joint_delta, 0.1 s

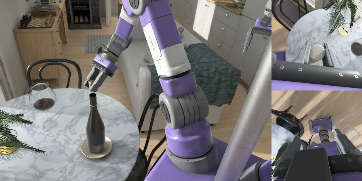R joints -45 33 -12 74 -10 85 36, 426 45 526, 0 0 -100, 0 -100 0, 94. L joints 50 8 -13 114 -56 69 -40, 46 560 369, -69 16 -71, 22 97 0, 34. Torso joints 341. Camera -471 19 835, 71 45 -55, 56 -83 4

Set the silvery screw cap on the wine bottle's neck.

L508511493507492477508466
